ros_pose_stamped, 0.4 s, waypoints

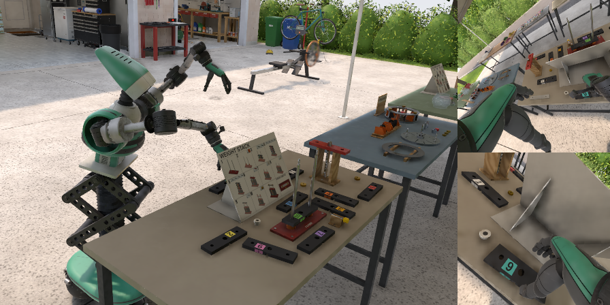R 569 22 82, 1 2 -100, 94 -35 0, 76, tips 15 1 124, 21 92 126, 4 92 126, -12 92 122, -27 92 108. L 458 232 416, 0 0 -100, -100 0 0, 96, tips 15 12 123, 21 -106 124, 4 -106 125, -13 -107 122, -28 -104 102. Base. Camera 855 -1804 907, -14 92 -37, 98 17 5
right_pose: {position: {x: 0.5691, y: 0.0220, z: 0.0819}, orientation: {x: -0.821, y: -0.571, z: -0.012, w: 0.006}}
right_gripper: {position: 0.0759}
right_thumb: {thumb_x: 0.0149, thumb_y: 0.0013, thumb_z: 0.1243}
right_index: {index_x: 0.0206, index_y: 0.0923, index_z: 0.1256}
right_middle: {middle_x: 0.0037, middle_y: 0.0921, middle_z: 0.1258}
right_ring: {ring_x: -0.0123, ring_y: 0.0923, ring_z: 0.1216}
right_little: {little_x: -0.0269, little_y: 0.0915, little_z: 0.1083}
left_pose: {position: {x: 0.4580, y: 0.2324, z: 0.4157}, orientation: {x: 0.708, y: -0.707, z: 0.000, w: 0.001}}
left_gripper: {position: 0.0960}
left_thumb: {thumb_x: 0.0151, thumb_y: 0.0120, thumb_z: 0.1231}
left_index: {index_x: 0.0211, index_y: -0.1057, index_z: 0.1242}
left_middle: {middle_x: 0.0040, middle_y: -0.1062, middle_z: 0.1253}
left_ring: {ring_x: -0.0125, ring_y: -0.1069, ring_z: 0.1215}
left_little: {little_x: -0.0281, little_y: -0.1044, little_z: 0.1022}
base: {forward: 0.0000, left: 0.0000, turn_left: 0.000}

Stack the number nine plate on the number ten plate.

right_pose: {position: {x: 0.5697, y: 0.0226, z: 0.0692}, orientation: {x: -0.819, y: -0.574, z: -0.014, w: 0.006}}
right_gripper: {position: 0.0760}
right_thumb: {thumb_x: 0.0149, thumb_y: 0.0006, thumb_z: 0.1241}
right_index: {index_x: 0.0206, index_y: 0.0930, index_z: 0.1257}
right_middle: {middle_x: 0.0037, middle_y: 0.0920, middle_z: 0.1258}
right_ring: {ring_x: -0.0123, ring_y: 0.0925, ring_z: 0.1216}
right_little: {little_x: -0.0274, little_y: 0.0940, little_z: 0.1073}
left_pose: {position: {x: 0.4579, y: 0.2323, z: 0.4167}, orientation: {x: 0.708, y: -0.707, z: 0.001, w: 0.000}}
